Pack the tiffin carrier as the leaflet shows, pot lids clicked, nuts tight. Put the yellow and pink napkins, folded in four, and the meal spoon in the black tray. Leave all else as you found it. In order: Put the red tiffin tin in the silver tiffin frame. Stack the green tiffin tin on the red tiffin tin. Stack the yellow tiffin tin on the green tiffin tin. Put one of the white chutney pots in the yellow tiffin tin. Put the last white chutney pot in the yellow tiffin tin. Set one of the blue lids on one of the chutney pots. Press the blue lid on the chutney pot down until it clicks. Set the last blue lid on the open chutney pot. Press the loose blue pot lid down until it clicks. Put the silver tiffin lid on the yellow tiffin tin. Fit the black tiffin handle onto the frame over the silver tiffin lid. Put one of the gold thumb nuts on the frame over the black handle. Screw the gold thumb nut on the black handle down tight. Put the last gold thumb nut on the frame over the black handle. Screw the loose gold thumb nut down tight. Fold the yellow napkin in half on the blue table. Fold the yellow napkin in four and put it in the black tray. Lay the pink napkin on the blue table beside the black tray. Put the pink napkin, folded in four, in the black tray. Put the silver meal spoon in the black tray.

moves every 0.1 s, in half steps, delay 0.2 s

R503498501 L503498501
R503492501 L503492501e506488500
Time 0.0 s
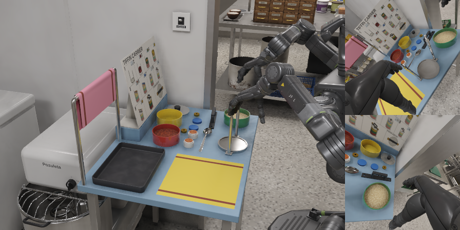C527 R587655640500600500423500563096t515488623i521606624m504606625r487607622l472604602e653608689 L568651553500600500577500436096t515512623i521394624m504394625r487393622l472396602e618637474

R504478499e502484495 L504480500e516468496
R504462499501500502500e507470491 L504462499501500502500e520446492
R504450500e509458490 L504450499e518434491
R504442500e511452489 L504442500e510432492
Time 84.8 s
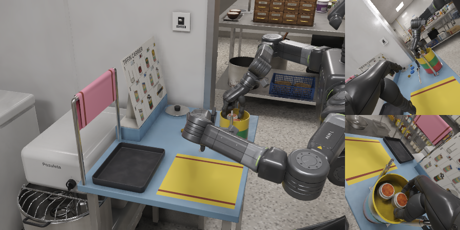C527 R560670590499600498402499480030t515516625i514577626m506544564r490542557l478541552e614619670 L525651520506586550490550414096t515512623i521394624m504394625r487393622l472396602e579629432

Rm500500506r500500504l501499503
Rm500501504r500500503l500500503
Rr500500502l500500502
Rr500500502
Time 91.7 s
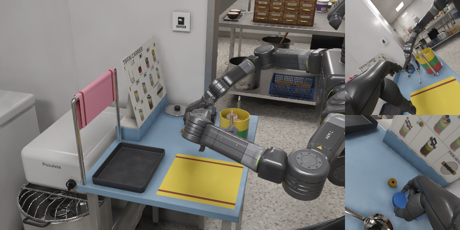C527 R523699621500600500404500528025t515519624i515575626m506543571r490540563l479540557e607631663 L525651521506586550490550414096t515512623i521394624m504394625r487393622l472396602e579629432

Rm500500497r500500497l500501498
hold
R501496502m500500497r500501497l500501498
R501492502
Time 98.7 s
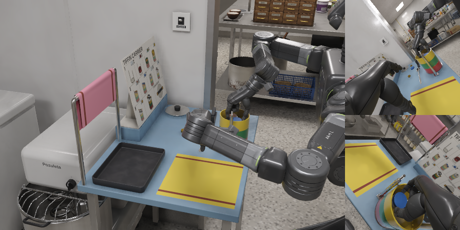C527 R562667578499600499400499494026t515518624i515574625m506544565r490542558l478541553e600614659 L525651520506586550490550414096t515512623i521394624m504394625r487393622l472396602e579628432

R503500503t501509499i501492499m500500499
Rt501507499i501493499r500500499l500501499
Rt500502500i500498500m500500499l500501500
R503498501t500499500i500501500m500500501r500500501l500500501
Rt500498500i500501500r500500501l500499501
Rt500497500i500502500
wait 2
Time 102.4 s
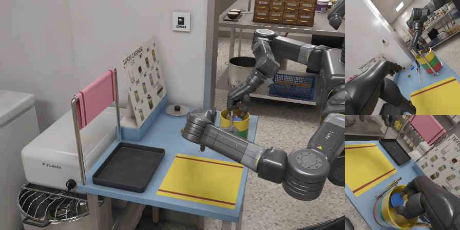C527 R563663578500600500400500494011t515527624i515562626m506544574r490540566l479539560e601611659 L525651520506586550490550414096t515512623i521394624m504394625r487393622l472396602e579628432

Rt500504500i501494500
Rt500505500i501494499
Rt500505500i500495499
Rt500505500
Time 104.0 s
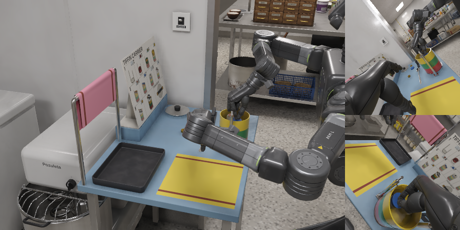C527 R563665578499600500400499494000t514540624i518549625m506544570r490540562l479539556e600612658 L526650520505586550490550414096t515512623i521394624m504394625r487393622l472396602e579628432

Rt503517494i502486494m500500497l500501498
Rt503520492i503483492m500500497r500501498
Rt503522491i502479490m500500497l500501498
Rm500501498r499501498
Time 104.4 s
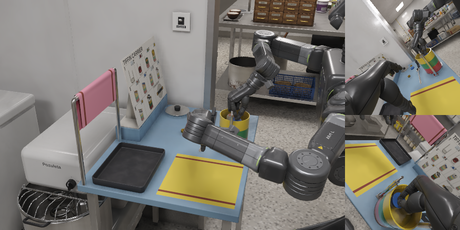C527 R563665578499600500400499494000t514541624i519549625m506544566r491540559l479540553e600612659 L526650520505586550490550414096t515512623i521394624m504394625r487393622l472396602e579629432

Ri504480490m500501498
Rt503517494i502484493r499501499l500501499
R500514504t503518493i502483492m500500501r500502499
Rt504522491i503480490m500500501
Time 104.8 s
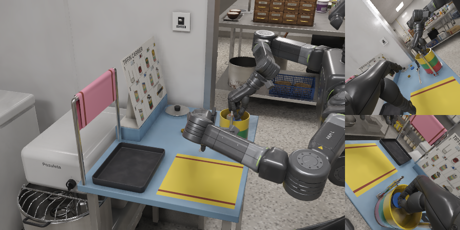C527 R563665578499600500400499494000t513541624i518549625m506545563r490542557l478541552e600612658 L526650520505586550490550414096t515512623i521394624m504394625r487393622l472396602e579628432

R500516504m500500499
R500518504m500500499
R500520506
R499522507
hold
R499524507
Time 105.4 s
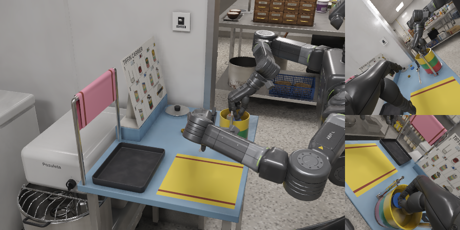C527 R563665578499600500400499494000t513541624i518549625m506545563r490543556l478542551e600613659 L526650520505586550490550414096t515512623i521394624m504394625r487393622l472396602e579628432

hold
hold
R497524508
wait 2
R499520507
R499516507
R498510505
R500502504
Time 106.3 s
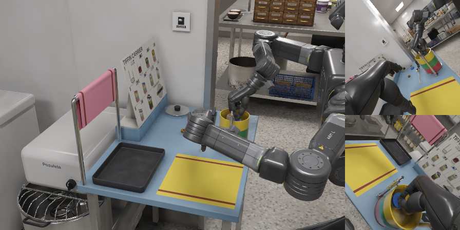C527 R563665578500600500400499494000t513542624i518549625m506545563r490543556l478542551e600613659 L526650520505586550490550414096t515512623i521394624m504394625r487393622l472396602e579629432

R500496504
R501492504500500500500
R503490501t504515494i502486494m500500502r500499502l500500501
Rt504503498i500499498m500500506r500497504l501498503
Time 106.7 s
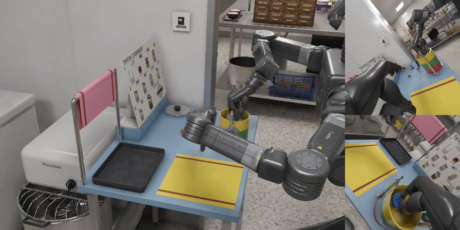C527 R562664578500600500400500494000t512542624i518549625m506545563r490543556l478542551e600612659 L525651521506586550490550414096t515512623i521394624m504394625r487393622l472396602e579629432

R503496501t503495500i499507500m500497509r500499506l501498507
Ri498507500m500499508r500499504
Rt501496501m500500506r500500503
Rt500496501i499505501m500500502r500500502l500500502
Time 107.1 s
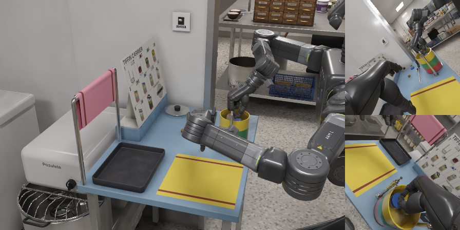C527 R562664578500600500400500494000t515538624i517555625m507543572r490541562l479539557e600612659 L525650520506586550490550414096t515512623i521394624m504394625r487393622l472396602e579628432

R503498501t500496500m500500501r500500502
Rt500497500r500500502
Rr500500502
R503498501t501498500i500503500
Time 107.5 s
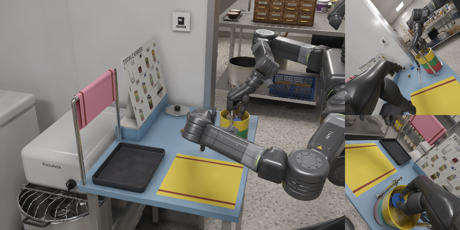C527 R562664578500600500400500494002t515534624i516559626m507543574r490541564l479539559e600611659 L525650520506586550490550414096t515512623i521394624m504394625r487393622l472396602e579628432

R503496501t500497500
hold
Ri500502500
Rt500498500i499503500
Rt500497500i499504500
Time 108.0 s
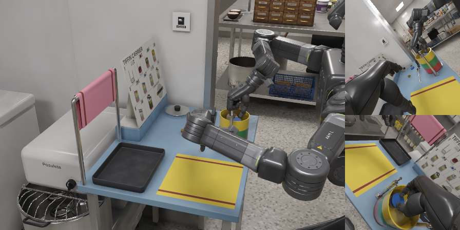C527 R563663578500600500400500494006t515531624i516562626m507543574r490541566l479539559e600611659 L525651520506586550490550414096t515512623i521394624m504394625r487393622l472396602e579628432

R503496501
hold
Rt500498500i500502500
Rt500497500i500503500
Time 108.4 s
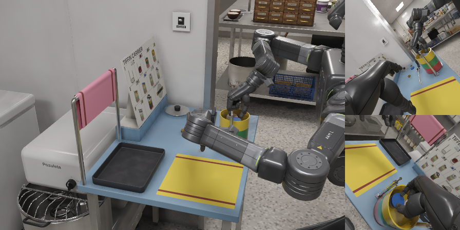C527 R563663578500600500400500494011t515528624i515566626m507543574r490541566l479539559e600611658 L525651520506586550490550414096t515512623i521394624m504394625r487393622l472396602e579628432

hold
hold
Rt501498500i500502500
R503496501t501497500i500503500
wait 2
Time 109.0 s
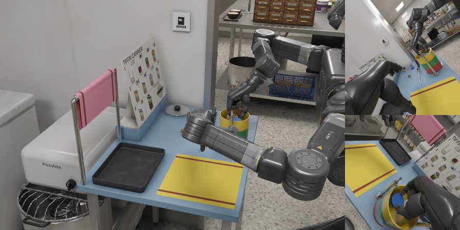C527 R563663578500600500400500494017t515524624i515569626m507543574r490541566l479539559e600611658 L525651520506586550490550414096t515512623i521394624m504394625r487393622l472396602e579628432

Rt500498500i500502500
Rt500497500i500503500
R503496503i500502500
hold
Rt500498500i500502500
R501498502t500497500i500503500
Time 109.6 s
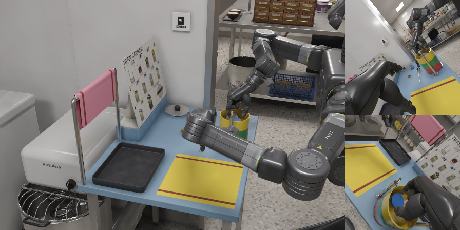C527 R563662578500600500400500494022t515521624i515573626m507543574r490541566l479539559e601611659 L525651520506586550490550414096t515512623i521394624m504394625r487393622l472396602e579628432

hold
R503496501
Rt500498500i500502500
Rt500498500
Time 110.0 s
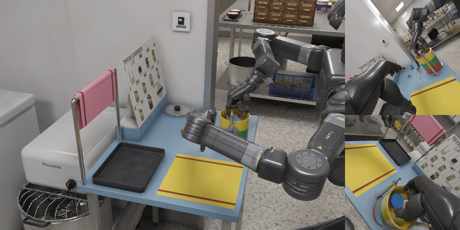C527 R563662578500600500400500494027t515518624i515576626m507543574r490541566l479539559e601611659 L525651520506586550490550414096t515512623i521394624m504394625r487393622l472396602e579628432

hold
hold
Rt500498500i500501500
hold
Ri500501500
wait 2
R501500502
R499504503
R499510503
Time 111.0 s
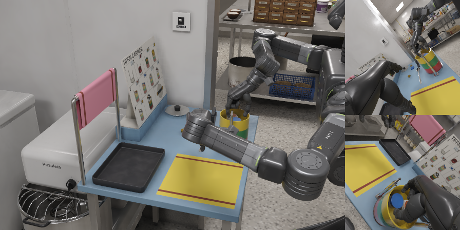C527 R563662578500600500400500494031t515515624i515578626m507543574r490541566l479539559e601611659 L525651520506586550490550414096t515512623i521394624m504394625r487393622l472396602e579628432

R499512503
R501512502
R501510502
R503510501
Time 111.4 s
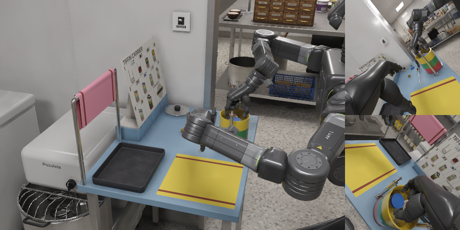C527 R562664578500600500400500494031t515515624i515578626m507543574r490541566l479539559e601612659 L525651520506586550490550414096t515512623i521394624m504394625r487393622l472396602e579628432

R503508501
R502504499
R503502501
hold
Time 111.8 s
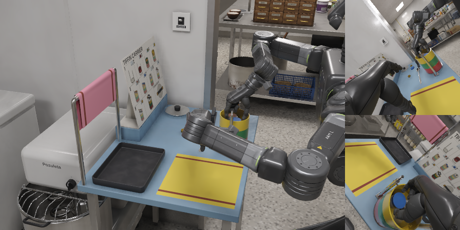C527 R562667578500600500400500494031t515515624i515578626m507543574r490541566l479539559e600613659 L525651520506586550490550414096t515512623i521394624m504394625r487393622l472396602e579628432

R503500501
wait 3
Rt500505500i500495500
hold
Rt500505500i500495500
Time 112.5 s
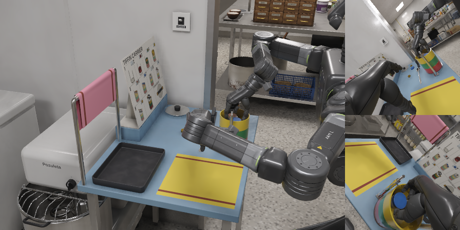C527 R562667578500600500400500494031t515515624i515578626m507543574r490541566l479539559e600614659 L525651520506586550490550414096t515512623i521394624m504394625r487393622l472396602e579628432

Rt500501500i500498500
Rt500505500i500494499m500500499r500500499
Rt501508499i501490498m500500497r500500497l500500497
Ri501491498l501500497
Rt500510499i501491499m500500497r500500497
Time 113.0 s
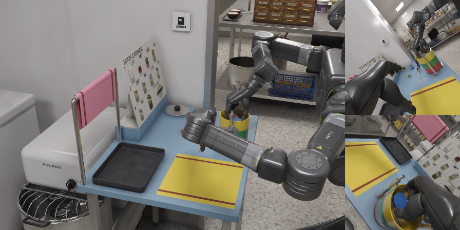C527 R562667578500600500400500494026t515518624i515574626m507543573r490541565l479539559e600614658 L525651520506586550490550414096t515512623i521394624m504394625r487393622l472396602e579628432

Rm500500497r500500497l501501498
Rm500500497l500500498
Rm500500497r500500497l500500498
Ri501490498m500500497l500500498
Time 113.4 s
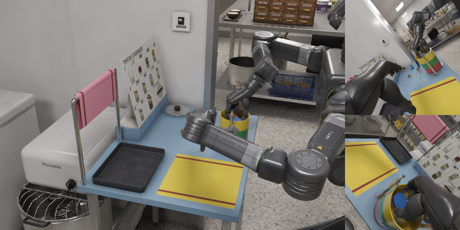C527 R562667578500600500400500494025t515519625i515574626m507543569r490541561l479540555e600614658 L525651520506586550490550414096t515512623i521394624m504394625r487393622l472396602e579628432

R503496501m500500497r500501497l500501498
R503494501
R503490501m500500497r500501498l500501498
R503488501
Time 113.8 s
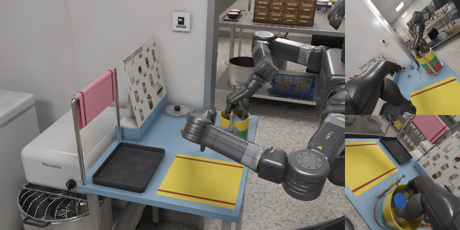C527 R562667578500600500400500494025t515518625i515573625m507543566r490541558l479540553e600613658 L525651520506586550490550414096t515512623i521394624m504394625r487393622l472396602e579628432

R501488502m500501498r499501498
R501488502
R503490501
hold
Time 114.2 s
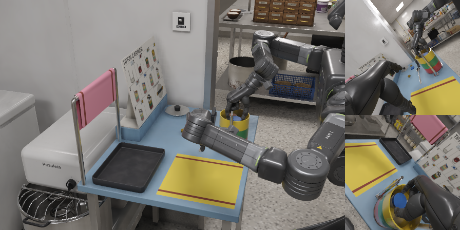C527 R562665578500600500400500494025t515518625i515573625m507544563r490542556l478541551e600612659 L525651520506586550490550414096t515512623i521394624m504394625r487393622l472396602e579628432

R503496503
hold
hold
hold
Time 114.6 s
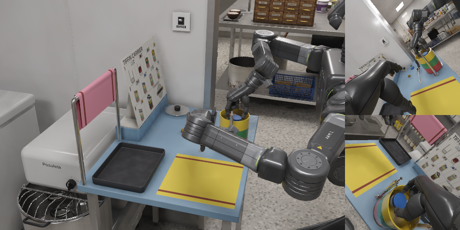C527 R562664578500600500400500494025t515518625i515573625m507544563r490542556l478541551e601612659 L525651520506586550490550414096t515512623i521394624m504394625r487393622l472396602e579628432

hold
R502500499
R502502499
R504506500
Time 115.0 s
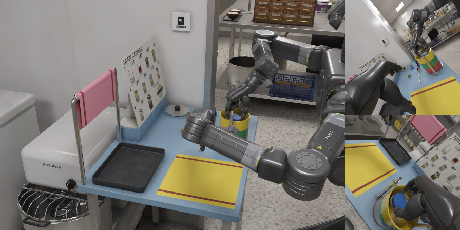C527 R562664578500600500400500494025t515518625i515573625m507544563r490542556l478541551e600612659 L525651520506586550490550414096t515512623i521394624m504394625r487393622l472396602e579628432

R504508500
R504506500
R502506499
R502504499
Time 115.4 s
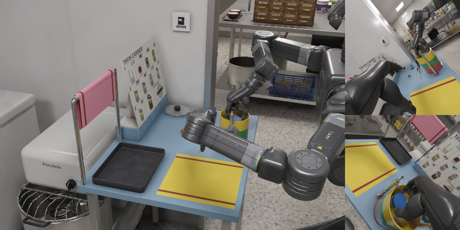C527 R562666578500600500400500494025t515518625i515573625m507544563r490542556l478541551e600613658 L525651520506586550490550414096t515512623i521394624m504394625r487393622l472396602e579628432

R503504501
R503502501
R503502501
R503502501
